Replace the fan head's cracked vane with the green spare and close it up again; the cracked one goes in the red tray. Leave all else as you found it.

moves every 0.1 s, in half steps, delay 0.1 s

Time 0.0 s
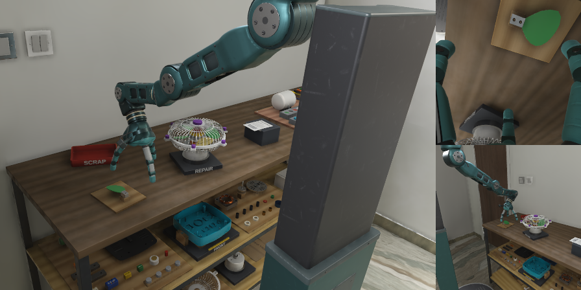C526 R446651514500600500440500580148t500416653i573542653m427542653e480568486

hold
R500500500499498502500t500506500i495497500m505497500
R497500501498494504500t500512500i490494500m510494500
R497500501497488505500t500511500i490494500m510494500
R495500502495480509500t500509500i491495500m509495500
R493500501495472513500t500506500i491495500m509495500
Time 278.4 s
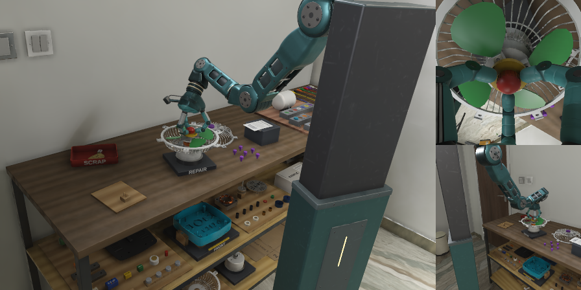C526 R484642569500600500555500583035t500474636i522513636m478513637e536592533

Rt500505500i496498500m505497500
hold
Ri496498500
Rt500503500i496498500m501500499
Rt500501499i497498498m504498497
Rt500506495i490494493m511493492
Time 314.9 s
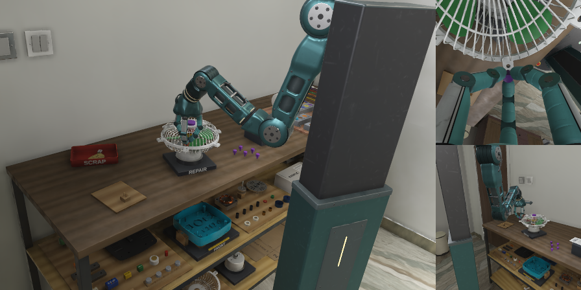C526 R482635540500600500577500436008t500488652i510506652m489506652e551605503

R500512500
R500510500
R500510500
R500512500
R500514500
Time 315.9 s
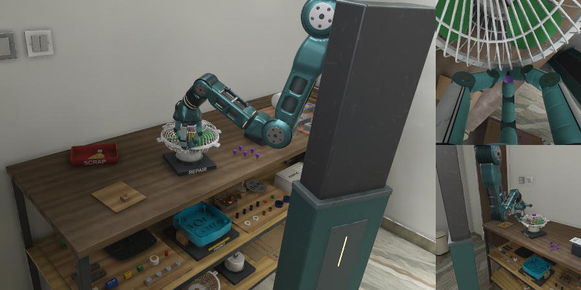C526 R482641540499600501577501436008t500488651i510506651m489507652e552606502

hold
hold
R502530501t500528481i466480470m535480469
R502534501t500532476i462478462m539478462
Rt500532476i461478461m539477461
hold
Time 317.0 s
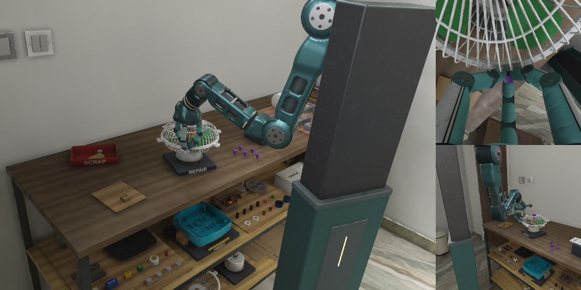C526 R482641540499600500577501436008t500488651i510506651m488507652e552606502

R504486500t500498499i501500499m500500499
R504478497t500498499i501501499m499501499
R509478491t500498499
R514486487t500498500i503502500m498501500
R514496487t500498501i503502501m498501501
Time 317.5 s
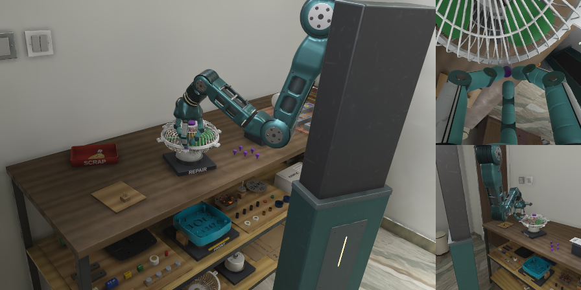C526 R483637539500600500577500436014t500484651i512507651m486508651e552606503

R510506489t500498501m498501501
R505514494t500498501i502501501
R501522498t500498501
R499526502i501501501
R499532502
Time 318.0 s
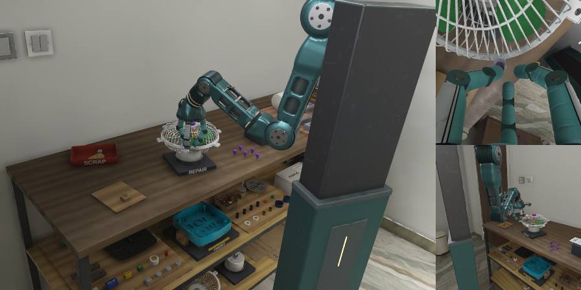C526 R485638537499600501577501436018t500484651i516509652m484509652e555606501

R500528500t500495503
R502526496t500492505
R504526497t500489506
Rt500488507
Rt500486507
R505526496t500484508
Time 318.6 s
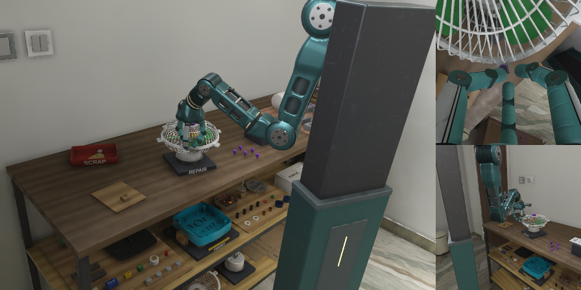C526 R484639538498600502577503436016t500488648i517510653m484509652e555606501

R505524496t500483508
R505516494t500481508
R507508495t500481508
R505500496t500482507
R504492497t500484506
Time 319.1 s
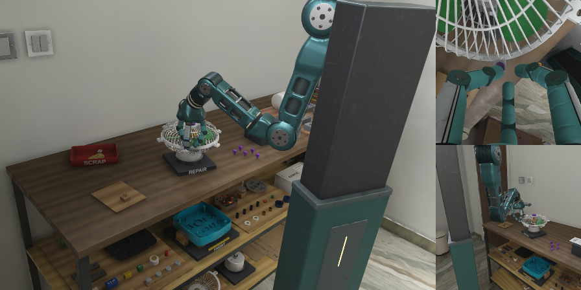C526 R485638537498600501577502436020t500482652i517510653m484509652e555606501

R500494500
Rt500504498
Rt500512495
R501498498t500512495
hold
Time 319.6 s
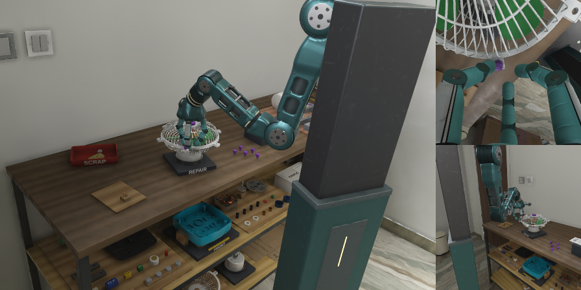C526 R486637537500600500577500436026t500474655i517510653m484509652e555606501

R500492500
R502484505500504500500
R509472518500514500500
R519464530500526500500
R534464549500542500500
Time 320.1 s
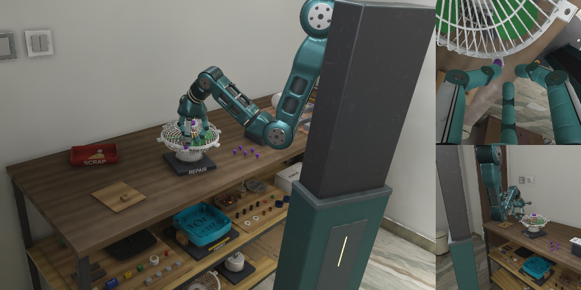C526 R486633538500600500574500433022t500480652i517510653m484509652e553606502

R545470566500554500500
R553482576500564500500
R558492581501570498500
R564500582501572498500
R567506579501572498500
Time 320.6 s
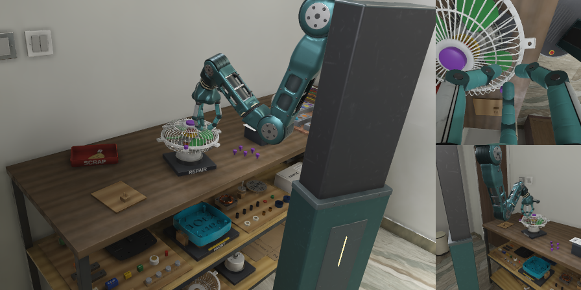C526 R498627555500600500532500405022t500480652i517510653m484509652e550605507

R570512574501570498500
R569518571501568498500
R569530567501564498500
R568540560501562498500
R568552552501558498500
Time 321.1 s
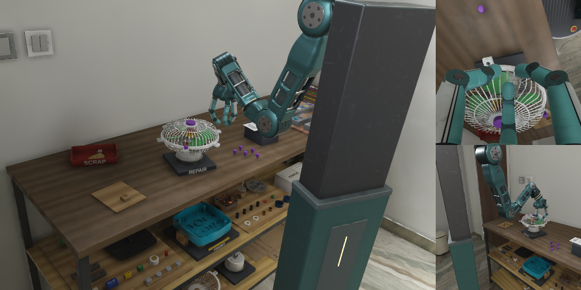C526 R516631575500600500469499405022t500480652i517510653m484509652e550603515

R568560548501554498500
R567564545501554498500
R567564545502554501500
R567564545502552501500
R566564542501550498500
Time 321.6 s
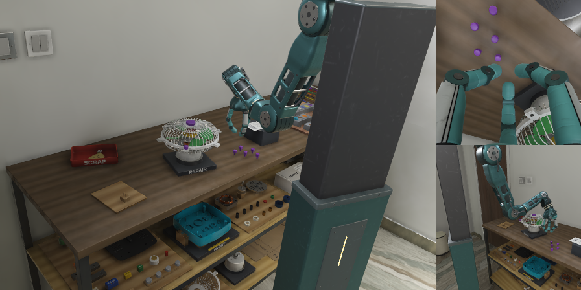C526 R534647589500600499425499434022t500480652i517510653m484509652e553602521

R559560539501548498500
R551552533501542498500
R537536524501530498500
R521520515502518501500
R510510507502508501500
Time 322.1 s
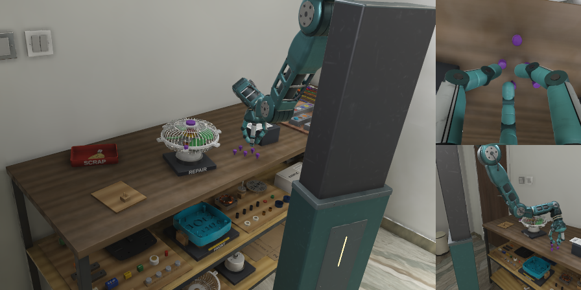C526 R548661599500600499405500468022t500480652i517510653m484509652e554598532

R504504502500504500500
hold
hold
hold
R499512502
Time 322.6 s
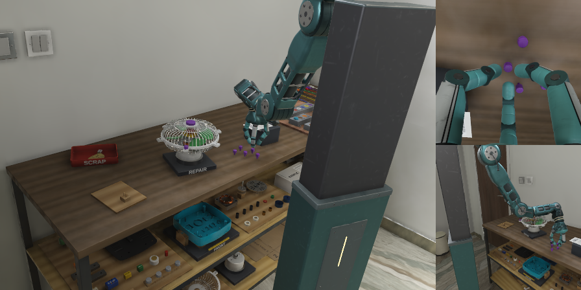C526 R550663600500600500404500472022t500480652i517510653m484509652e555598533

R499526502
R497528501
R497522501
R499516502
R499512502
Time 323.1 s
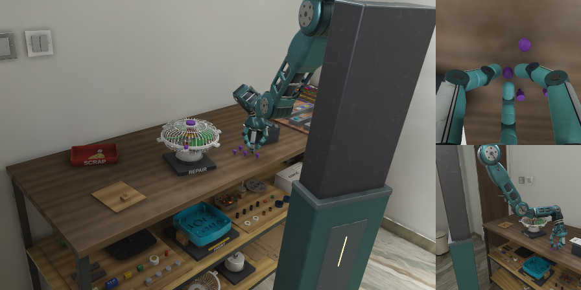C526 R549669600500600500404500472022t500480652i517510653m484509652e554597535

hold
R500504500
hold
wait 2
Rt500505500i496497500m504498500
hold
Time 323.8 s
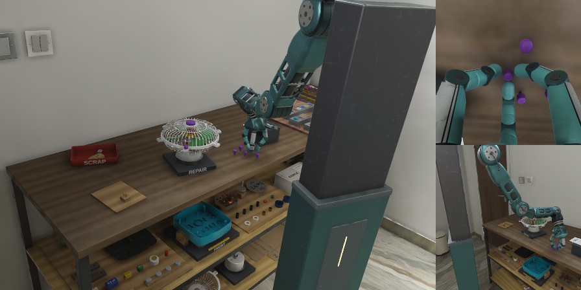C526 R549670600500600500404500472022t500480652i517510653m484509652e554597535

Rt500505500i495497500
Rt500505500i495497500m504498500
Rt500505500i495497500m504498500
Rt500501499i498499498m501499499
Rt500506496i490494494m508495495
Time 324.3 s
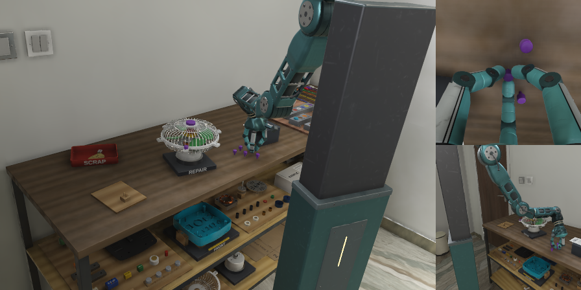C526 R549670600500600500404500472011t500486653i512507654m488507653e554597535

Rt500513493i483490489m516491490
R502500501t500516491i479488486m520489487
hold
Rt500510495i486492492m513493493
Rm513493492
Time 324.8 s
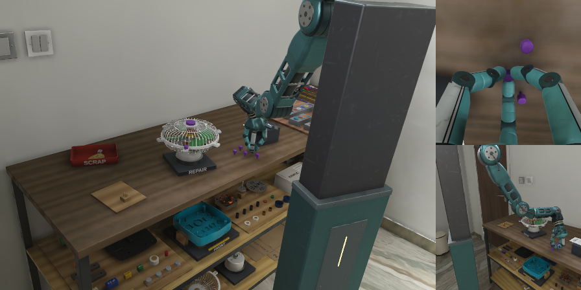C526 R549670600500600500404500472008t500487652i511506652m489506652e554597535

hold
hold
R500492500
R498482499
R498462499
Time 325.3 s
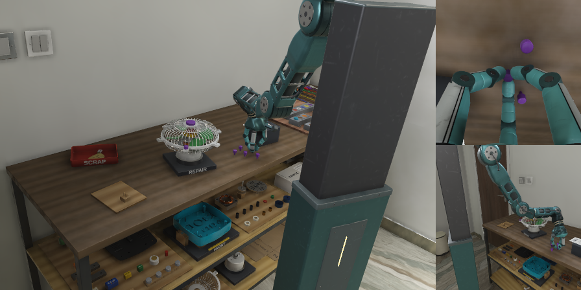C526 R550669600500600500404500472009t500487652i511506652m489506652e554597535

R500440500
R500416500
R500400500t500512494i484491490m515491491
R500398500502502501500t500513493i482490488m517490489
R499402502507506504500t500515492i480489487m519489488
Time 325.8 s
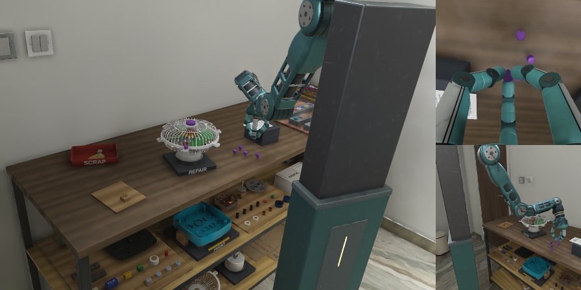C526 R549651600500600500404500472009t500487652i511506652m489506652e554598533

R492424503519516512500
R484450505532528521500
R479478503544544533500
R471492499551556541500t500510495i486492492m513492493
R469496491552564549500t500511495i485492491m514492492
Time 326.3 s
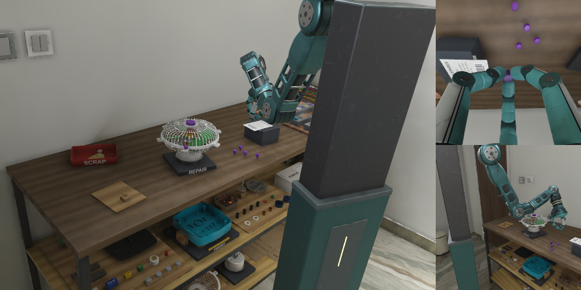C526 R546634602487596524401488491008t500487652i511506652m489506652e556600528

R466494487547570553500t500510495i486492492m513492492
R465492485539574556500
R463490484532574557500
R463490484522576558500
R463492481515578559500
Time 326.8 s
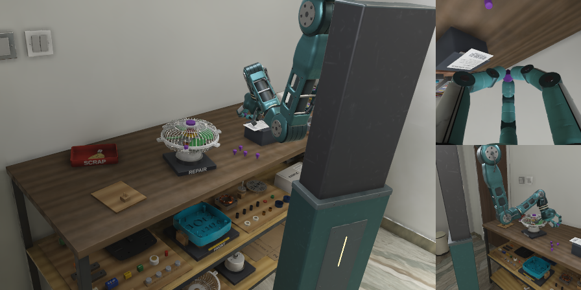C526 R537631599478568570428440535009t500487652i511506652m489506652e562606509

R463494481508580560500t500512494i484491490m515491491
R463494481504580558500t500514492i482490488m517490489
R463496484498582557500t500515492i480489487m519489488
R465498485492582556500
R468500484487582556500
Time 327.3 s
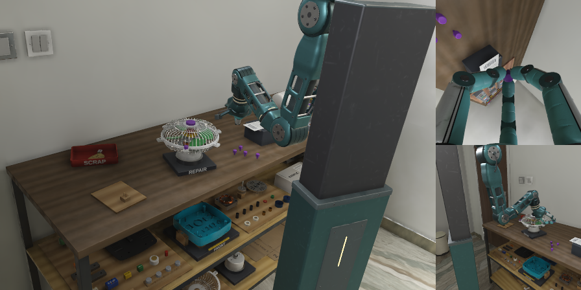C526 R527629594504557582505418557008t500487652i511506652m489506652e560606507

R468502484484582553500
R471502483480582553500
R472502484478582552500
R476504486475582550500
R478504486472582551500
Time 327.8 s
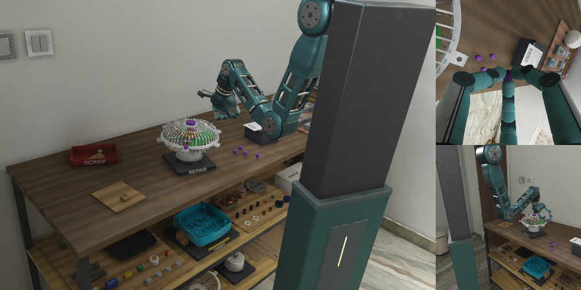C526 R519630589526577558577447535008t500487652i511506652m489506652e554604514

R480504487469582552500
R482504486467580551500
R484506487467572546500
R488504489468564540500
R491504491477546528500
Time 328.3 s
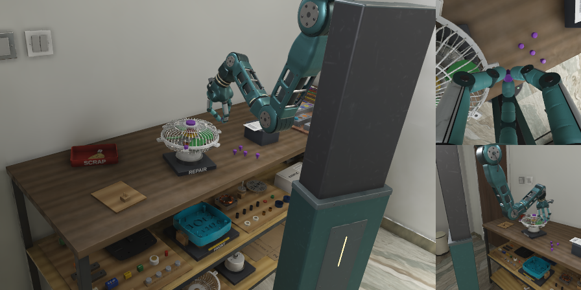C526 R513632584514598515597490476008t500487652i511506652m489506652e553602520

R494504495486530518500t500512494i484491490m516490490
R497502496493514510500t500510495i486492492m513492492
R500500500498506504500m513492492
R500500500m513492492
Rm513492492
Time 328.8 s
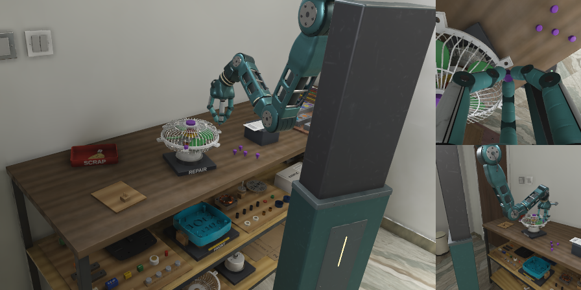C526 R511633583500600500588500453009t500487652i511506652m489506652e555603521

hold
hold
R496508498t500513493i483490489m516490489
R495518497t500514493i482490488m517489489
R496520498
R497518501m517489489
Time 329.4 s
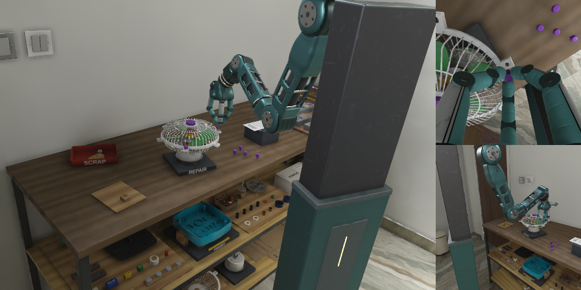C526 R511634582500600500588500453009t500487652i511506652m489506652e555603520

R500516500
R500512500
R502510501
R500510500
R500514500
